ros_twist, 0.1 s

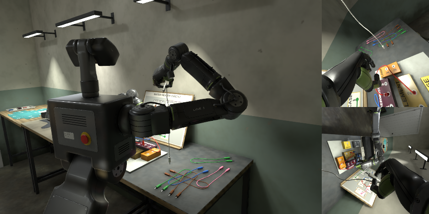R 358 -145 438, 66 8 -75, -14 99 -2, 1, tips 18 35 107, 19 55 108, 7 45 62, -10 43 56, -22 42 51. L 458 34 175, -1 0 -100, 9 100 0, 12, tips 18 -28 107, 17 -66 107, 7 -44 74, -10 -40 66, -21 -39 60. Base. Camera -566 -607 564, 87 46 -21, 46 -89 -4

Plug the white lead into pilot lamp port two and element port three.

right_twist: {linear: {x: 0.004, y: 0.037, z: -0.065}, angular: {x: 0.01, y: 0.02, z: 0.05}}
right_gripper: {position: 0.000}
right_thumb: {thumb_x: 0.000, thumb_y: 0.000, thumb_z: 0.000}
right_index: {index_x: 0.000, index_y: 0.000, index_z: 0.000}
right_middle: {middle_x: 0.000, middle_y: 0.000, middle_z: 0.000}
right_ring: {ring_x: 0.000, ring_y: 0.000, ring_z: 0.000}
right_little: {little_x: 0.000, little_y: 0.000, little_z: 0.000}
left_twist: {linear: {x: 0.000, y: 0.000, z: 0.000}, angular: {x: 0.00, y: 0.00, z: 0.00}}
left_gripper: {position: 0.012}
left_thumb: {thumb_x: 0.000, thumb_y: 0.000, thumb_z: 0.000}
left_index: {index_x: 0.000, index_y: 0.000, index_z: 0.000}
left_middle: {middle_x: 0.000, middle_y: 0.000, middle_z: 0.000}
left_ring: {ring_x: 0.000, ring_y: 0.000, ring_z: 0.000}
left_little: {little_x: 0.000, little_y: 0.000, little_z: 0.000}
cmd_vel: {linear: {x: 0.000, y: 0.000}, angular: {z: 0.00}}
